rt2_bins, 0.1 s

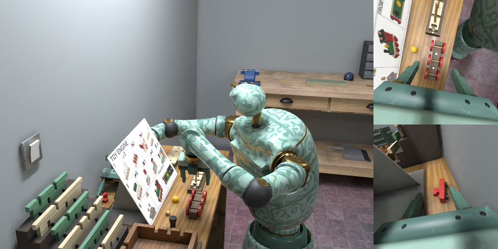R 785 -89 19, 50 74 -45, 83 -56 -1, 65. L 479 104 135, -19 -29 -94, -84 54 0, 80. Base. Camera 964 1309 843, -33 -88 -35, -94 35 1

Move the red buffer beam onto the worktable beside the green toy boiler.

0 128 128 127 128 128 128 103 128 128 128 128 128 128 70 128 128 128
